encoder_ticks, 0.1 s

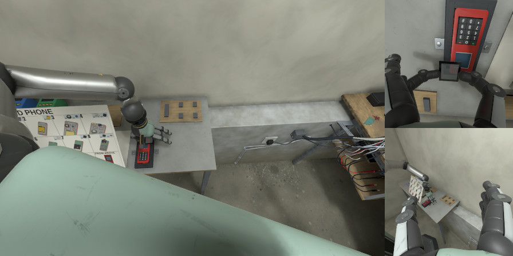R joints -21 60 61 129 -60 46 167, 399 -291 554, 42 90 -15, 91 -42 2, 126, tips 0 -75 145, 23 74 147, 0 74 147, -23 74 147. L joints 66 65 -101 113 -61 -21 66, 381 320 45, 1 -3 -100, -37 93 -3, 32, tips 0 26 129, 23 -93 136, 0 -23 130, -23 -93 136. Torso joints 843. Base. Head 19 60. Camera 116 22 753, 47 16 -87, 32 -95 0
1805,2726,2747,3515,1369,2571,3950,126,0,-75,145,23,74,147,0,74,147,-23,74,147,2801,2782,897,3338,1351,1805,2798,32,0,26,129,23,-93,136,0,-23,130,-23,-93,136,843,0,0,2048,2263,2730

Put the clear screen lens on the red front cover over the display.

1805,2727,2745,3514,1370,2570,3949,126,0,-75,145,23,74,147,0,74,147,-23,74,147,2783,2825,894,3362,1371,1795,2773,28,0,25,128,23,-94,136,0,-21,129,-23,-94,136,843,0,0,2048,2262,2729
